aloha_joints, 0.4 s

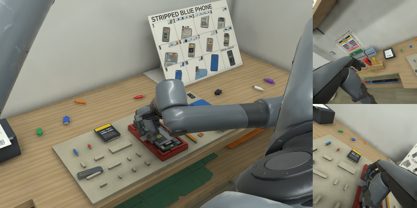R joints -2 37 -32 120 -6 -88 76, 475 -257 53, -1 0 -100, 80 -59 -1, 4, tips 17 31 108, 25 59 109, 6 44 67, -13 42 60. L joints 59 75 -25 130 75 -98 61, 517 194 447, 0 0 -100, -100 0 0, 96, tips 17 13 122, 29 -106 123, 6 -107 125, -18 -107 121. Torso joints 738. Base. Camera 125 413 662, 36 -76 -55, -90 -43 1
[1.035, 1.302, -0.428, 2.265, 1.309, -1.716, 1.071, 1.00, 0.017, 0.013, 0.122, 0.029, -0.106, 0.123, 0.006, -0.107, 0.125, -0.018, -0.107, 0.121, -0.029, 0.643, -0.552, 2.099, -0.097, -1.541, 1.333, 0.04, 0.017, 0.031, 0.108, 0.025, 0.059, 0.109, 0.006, 0.044, 0.067, -0.013, 0.042, 0.060, 0.738, 0.000, 0.000, 0.000]

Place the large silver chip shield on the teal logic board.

[1.035, 1.303, -0.427, 2.266, 1.310, -1.716, 1.071, 1.00, 0.017, 0.013, 0.122, 0.029, -0.106, 0.123, 0.006, -0.107, 0.125, -0.018, -0.107, 0.121, -0.025, 0.724, -0.408, 1.995, 0.034, -1.406, 1.247, 0.00, 0.018, 0.035, 0.106, 0.025, 0.057, 0.108, 0.006, 0.044, 0.067, -0.013, 0.042, 0.060, 0.738, 0.000, 0.000, 0.000]
